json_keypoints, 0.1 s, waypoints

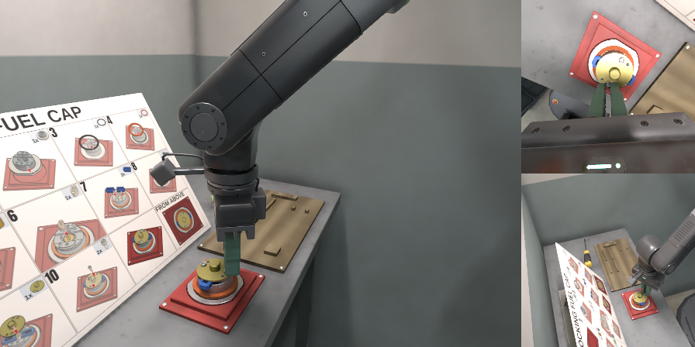R 548 140 51, 1 0 -100, 70 -72 0, 7. Base. Camera 295 455 344, 51 -78 -35, -83 -56 2
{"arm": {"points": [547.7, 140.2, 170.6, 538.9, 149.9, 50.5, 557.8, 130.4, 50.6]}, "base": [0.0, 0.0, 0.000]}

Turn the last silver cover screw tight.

{"arm": {"points": [546.0, 143.5, 170.6, 545.1, 155.8, 50.6, 547.1, 131.1, 50.6]}, "base": [-0.3, 0.0, 0.000]}
